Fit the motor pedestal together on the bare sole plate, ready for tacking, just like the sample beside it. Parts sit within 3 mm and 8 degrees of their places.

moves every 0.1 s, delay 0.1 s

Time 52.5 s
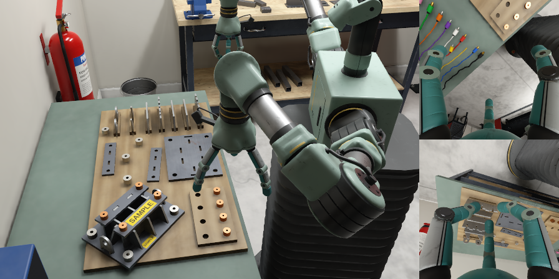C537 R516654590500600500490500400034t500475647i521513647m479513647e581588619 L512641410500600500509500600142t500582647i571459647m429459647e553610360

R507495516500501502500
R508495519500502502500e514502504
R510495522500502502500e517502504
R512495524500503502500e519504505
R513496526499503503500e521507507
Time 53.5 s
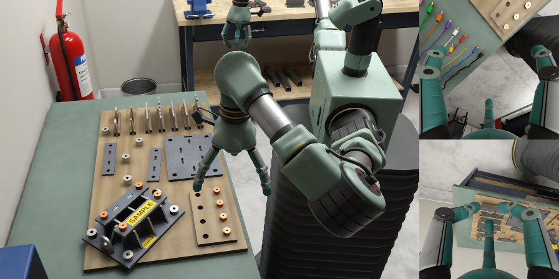C537 R526652611492600496484495401034t500475647i521513647m479513647e601597626 L512641410500600500509500600142t500582647i571459647m429459647e553610360

R519508526497500503500
R518511524496499503500
R517514522495498502500
R515516520495497502500e513529510
R513519516495496502500e511532510
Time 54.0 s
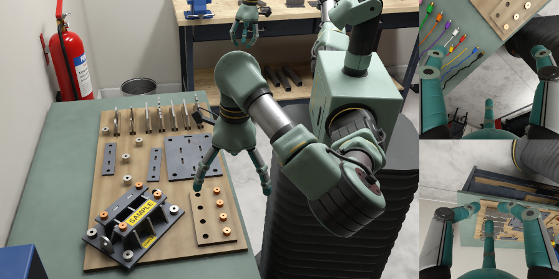C537 R533657623487599489486487402034t500475647i521513647m479513647e612608631 L512641410500600500509500600142t500582647i571459647m429459647e553610360

R510521512494494502500e507535511
R507523509494493502500e503535510
R503523506494492502500e499533509
R500524502494491502500e493535509
R496523499495489502500e490533508
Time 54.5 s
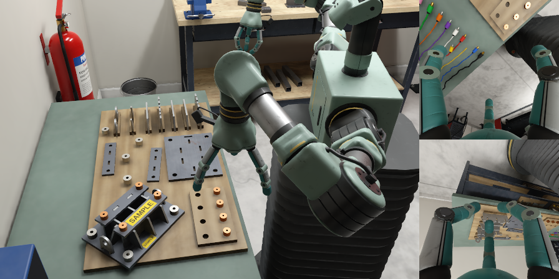C537 R536668627485596478496477403034t500475647i521513647m479513647e614624635 L512641410500600500509500600142t500582647i571459647m429459647e553610361

R492521496496487502500e486530507
R489520494497487502500e481529507
R487517491497486501500e478527506
R484514489498485502500e475521505
R483512488499484502500e473516504
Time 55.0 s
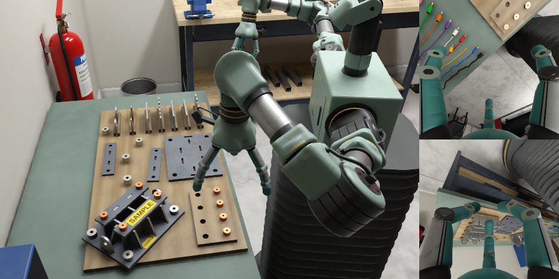C537 R531677625488594469517471406034t500475647i521513647m479513647e606637638 L512640410500600500509500600142t500582647i571459647m429459647e553610361

R482508488500484502500
R482504489501485502500
R482502490502485501500e471506500 Le499500501
R482499491504485501500e471502498
R481496493505485501500e471496499 Le499501500
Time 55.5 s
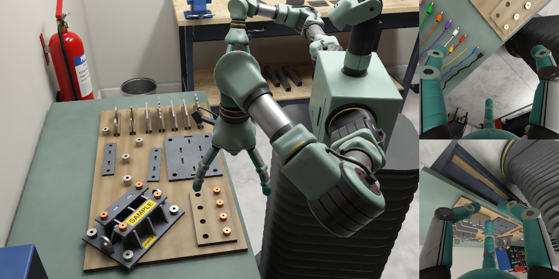C537 R523681620494594467540472413034t500475647i521513647m479513647e594641638 L512641410500600500509500600142t500582647i571459647m429459647e553610360

R482494495507486501500e472493497
R485492498507488501500e477492497
R487490500508489501500e479491497
R488489503508490501500e481488496
R490489505509491501500e485488497
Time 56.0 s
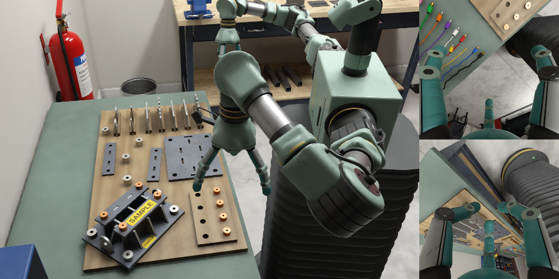C537 R515679619499597476558481421034t500475647i521513647m479513647e584637637 L512641410500600500509500600142t500582647i571459647m429459647e553610360

R491488506509492501500e486486496
R492487507509494501500
R493487507508495500500
R495487507508495500500
R496488507507496500500e492487497
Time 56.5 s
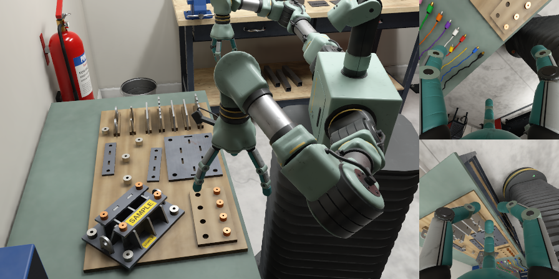C537 R511674623500599490567492426034t500475647i521513647m479513647e579632636 L512641410500600500509500600142t500582647i571459647m429459647e553610361

R498489507506497500500
R498490506505497500500
R499492504504498500500
R499494503504499500500
R500495501
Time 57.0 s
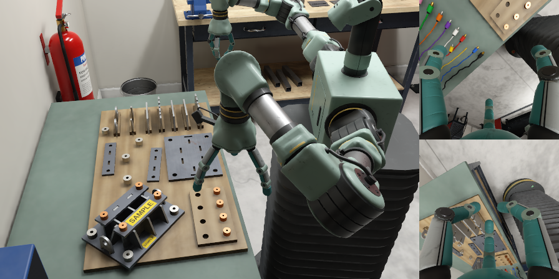C537 R509670626500600498570499429034t500475647i521513647m479513647e577628635 L512641410500600500509500600142t500582647i571459647m429459647e553610360

hold
hold
hold
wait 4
R500498500 B500500501
B499497506
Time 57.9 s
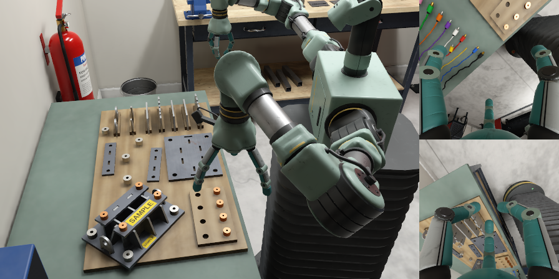C537 R509669627500600500570500429034t500475647i521513647m479513647e577628635 L512641410500600500509500600142t500582647i571459647m429459647e553610360

B497492515
R502499500 B495487525
B494482535
B493477544
B491473552
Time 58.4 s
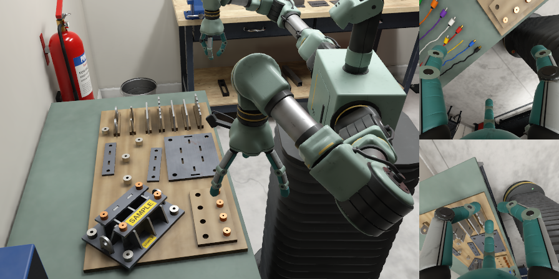C537 R499669623500600500578500437034t500475647i521513647m479513647e565628639 L524641408500600500498500600142t500582647i571459647m429459647e570610363

B490469560
B490466567
B489463572
B488461576
B488459579
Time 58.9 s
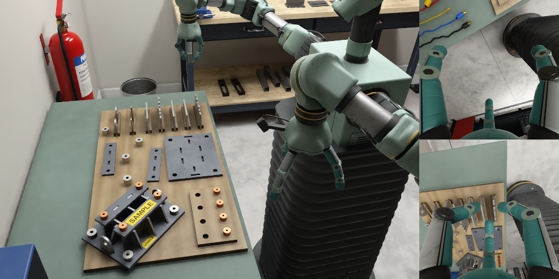C537 R477669613500600500590500456034t500475647i521513647m479513647e542628643 L551641409500600500476500597142t500582647i571459647m429459647e601610374

B488458580
B488458581
B488459580
B488460577
B489462573
